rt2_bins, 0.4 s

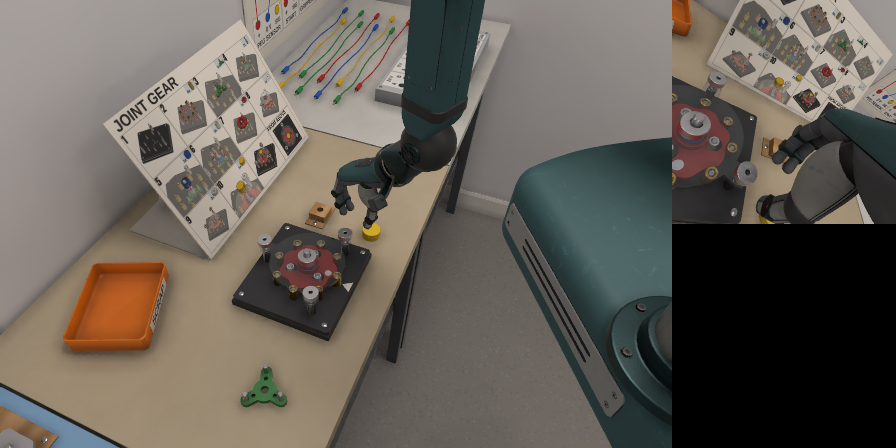R 439 269 113, 0 0 -100, 83 56 0, 36, tips 15 21 125, 24 72 125, 6 72 125. Base. Camera -177 401 733, 69 -11 -72, -15 -99 1

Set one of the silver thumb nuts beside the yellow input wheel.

0 122 139 106 128 128 134 160 128 128 128 128 128 128 128 128 128 128 128 128
